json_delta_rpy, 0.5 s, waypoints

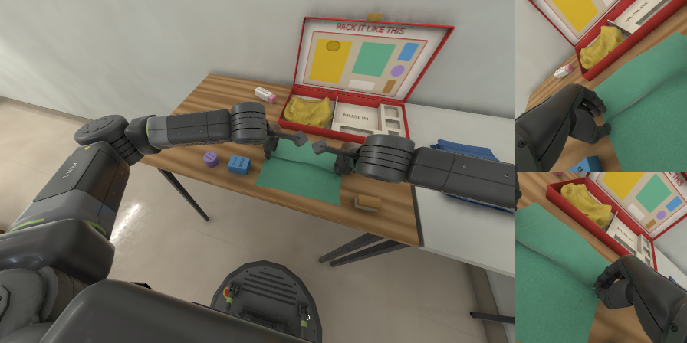R 477 -130 23, 1 1 -100, 99 -11 1, 0, tips 14 45 122, 21 55 125, 4 54 125, -13 52 122, -28 54 109. L 502 79 31, 1 0 -100, -99 12 -1, 22, tips 15 -28 124, 21 -66 125, 4 -66 125, -12 -66 121, -28 -68 109. Base. Camera 148 19 455, 53 16 -83, 24 -97 -4

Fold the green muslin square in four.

{"right": {"position": {"x": -0.1, "y": 3.6, "z": -2.9}, "grip": 0.31, "thumb": {"thumb_x": 1.1, "thumb_y": -21.4, "thumb_z": 2.4}, "index": {"index_x": 0.2, "index_y": 15.3, "index_z": 0.2}, "middle": {"middle_x": -0.1, "middle_y": 16.2, "middle_z": 0.3}, "ring": {"ring_x": 0.1, "ring_y": 17.3, "ring_z": 0.0}, "little": {"little_x": 0.9, "little_y": 17.2, "little_z": 0.1}}, "left": {"position": {"x": -0.1, "y": -0.1, "z": -10.9}, "rotation": {"roll": -0.1, "pitch": -0.1, "yaw": 0.0}, "grip": 0.31, "thumb": {"thumb_x": 0.0, "thumb_y": 3.8, "thumb_z": 0.0}, "index": {"index_x": 0.0, "index_y": -3.4, "index_z": 0.0}, "middle": {"middle_x": 0.0, "middle_y": -3.1, "middle_z": 0.0}, "ring": {"ring_x": 0.0, "ring_y": -3.2, "ring_z": 0.0}, "little": {"little_x": 0.0, "little_y": -3.1, "little_z": -0.1}}}
